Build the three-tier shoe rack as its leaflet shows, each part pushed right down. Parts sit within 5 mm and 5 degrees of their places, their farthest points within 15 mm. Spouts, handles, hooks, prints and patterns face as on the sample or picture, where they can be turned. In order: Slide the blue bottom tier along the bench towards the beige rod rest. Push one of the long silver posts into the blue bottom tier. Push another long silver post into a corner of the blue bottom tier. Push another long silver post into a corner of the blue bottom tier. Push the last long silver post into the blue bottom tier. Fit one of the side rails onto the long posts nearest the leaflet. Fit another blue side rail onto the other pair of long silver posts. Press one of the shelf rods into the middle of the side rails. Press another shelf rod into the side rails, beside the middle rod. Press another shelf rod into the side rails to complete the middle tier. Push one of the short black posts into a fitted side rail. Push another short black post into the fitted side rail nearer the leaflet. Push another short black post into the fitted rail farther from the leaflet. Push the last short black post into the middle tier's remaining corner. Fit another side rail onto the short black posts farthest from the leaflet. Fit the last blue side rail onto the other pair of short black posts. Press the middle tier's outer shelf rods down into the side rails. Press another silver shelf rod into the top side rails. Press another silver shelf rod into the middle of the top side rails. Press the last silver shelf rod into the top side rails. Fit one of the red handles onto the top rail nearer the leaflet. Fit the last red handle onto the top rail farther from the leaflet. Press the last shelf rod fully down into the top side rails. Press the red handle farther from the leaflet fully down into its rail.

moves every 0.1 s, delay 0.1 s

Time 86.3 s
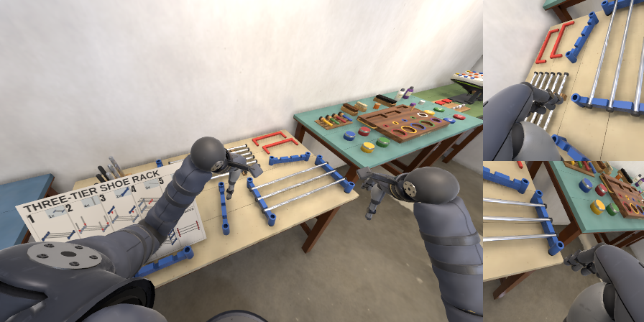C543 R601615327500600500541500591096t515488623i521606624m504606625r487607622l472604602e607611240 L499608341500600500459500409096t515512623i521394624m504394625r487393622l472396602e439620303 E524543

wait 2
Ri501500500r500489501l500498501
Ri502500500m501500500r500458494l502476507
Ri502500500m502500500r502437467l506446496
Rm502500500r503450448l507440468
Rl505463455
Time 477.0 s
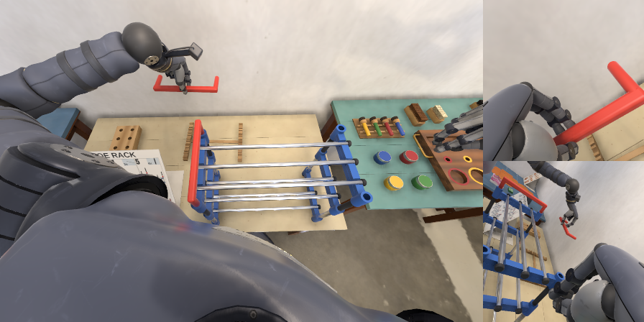C564 R610579297460591515415458532000t513541624i524547625m506551624r490541561l479540555e634571214 L456601370500600500499500400012t515468624i524441625m506440625r490457556l478458551e385562305 E525563

B500500537
R501500499 L501499500 B500500528
B500500518
R501500499 B500500508
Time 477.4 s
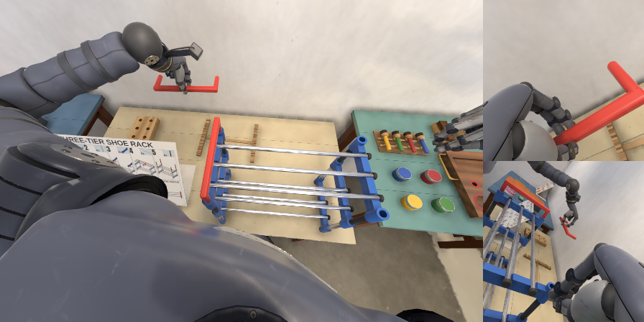C564 R611579297460591515415458532000t513541624i524547625m506551624r490541561l479540555e634571214 L457601370500600500499500400012t515468624i524441625m506440625r490457556l478458551e386563305 E525563

R501500499 L502500500
hold
hold
hold
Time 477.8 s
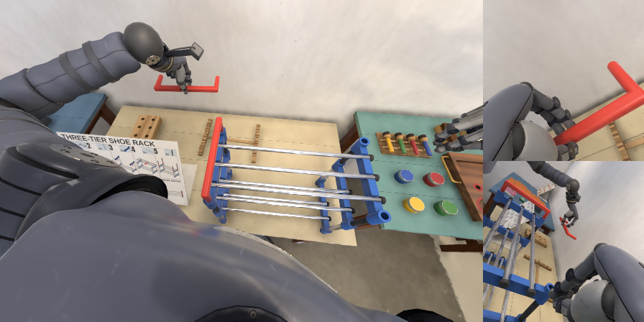C564 R611579297460591515415458532000t513541624i524547625m506551624r490541561l479540555e634571214 L457601370500600500499500400012t515468624i524441625m506440625r490457556l478458551e386564306 E525563

R502506491503505504500 L505487496500507502500
R504513481506509508500 L512473493500514504500
R506516475508511511500e498486445 L515466490500518504500
R506516474509512511500e496476444 L515466489500519504500
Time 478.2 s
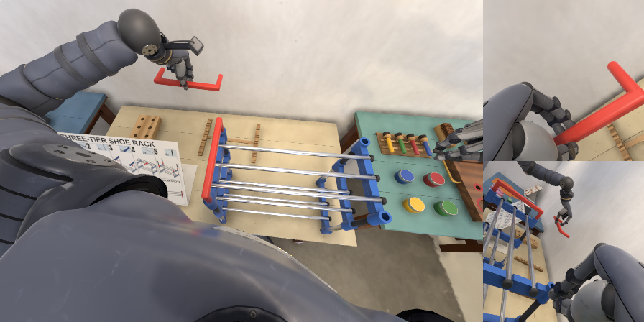C564 R611583292455586524422449536000t513541624i524547625m506551624r490541561l479540555e634571204 L460594368497600501485500401012t515468624i524441625m506440625r490457556l478458551e387564307 E525563

R505515477508512510500 L513469491501517504500
R502511485505509508500 L509479495501512503500
R501508491503506505500 L505488498500508502500
R500506495503503504500e498492491 L504491499500506501500
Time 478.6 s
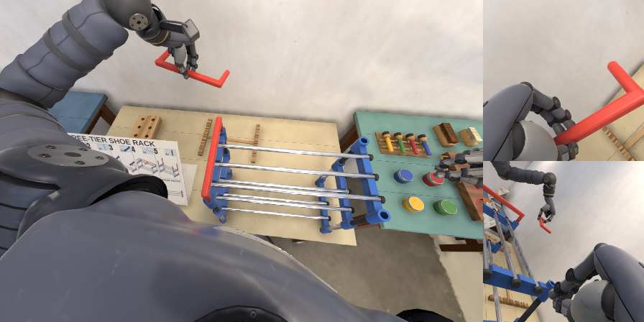C564 R613588284449576540436435542000t513541624i524547625m506551624r490541561l479540555e632557184 L465582365491600503463500407012t515468624i524441625m506440625r490457556l478458551e391565312 E525563

R500506494502503503500e496504491 L505490498501505501500
R501506491502504503500e494511489 L505490497501505501500
R502506491502504504500e493510487 L504490496501505501500
R502506491503504504500e492513487 L504490497501505501500
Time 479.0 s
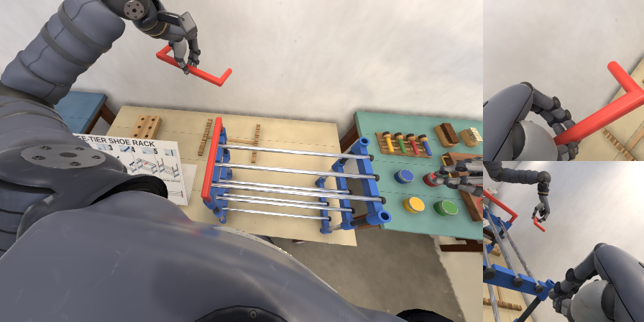C564 R613590282448573545441431543000t513541624i524547625m506551624r490541561l479540555e630559180 L466579364490599505456500410012t515468624i524441625m506440625r490457556l478458551e392565313 E525563

R501505492503504503500e491517488 L504490497500506502500
R501506492502504503500e489520487 L504491498500506502500
R503509487504507506500e480535482 L508482495502510502500
R504517476508512511500e460557471 L515468490504518504500
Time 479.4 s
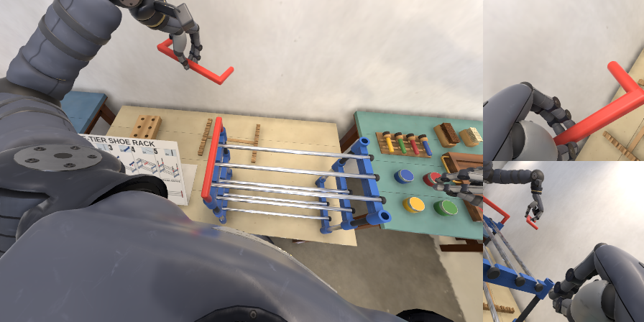C564 R614592278448568552448426543000t513541624i524547625m506551624r490541561l479540555e626566175 L468574363488599507448500415012t515468624i524441625m506440625r490457556l478458551e394565316 E525563

R505521470510514513500e449562471 L520459486505524506500
R504518474508512511500e453549481 L523458484506526506500e521484523
R503512485505508507500e469530491 L526462483507526506500e517477519
R500505495e487513497 L528467481508526506500e519476518
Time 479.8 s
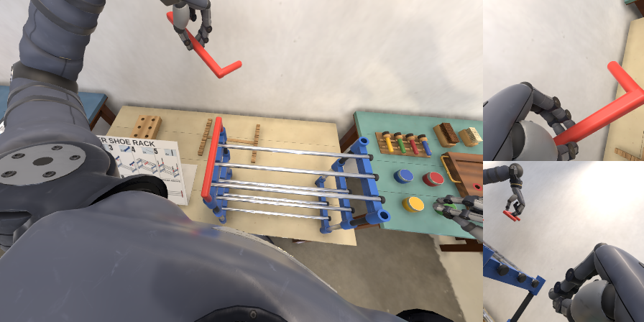C564 R616600268449550570470414541000t513541624i524547625m506551624r490541561l479540555e604592164 L479555356485596522418501442012t515468624i524441625m506440625r490457556l478458551e405559327 E525563

Ri501503500 L529474480509526505500e518478515
L529480480510525505500e515483512
L528486480511525505500e519491512
L528491480511525505500
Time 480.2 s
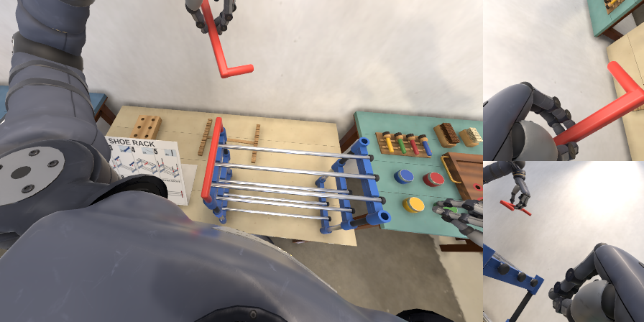C564 R616600268449550570471413541000t513541624i524547625m506551624r490541561l479540555e604592163 L490546349488591540404499473012t515468624i524441625m506440625r490457556l478458551e411552332 E525563

L530495479512524504500
L533498478512524504500
L535499476513524505500
L535500475514523505500
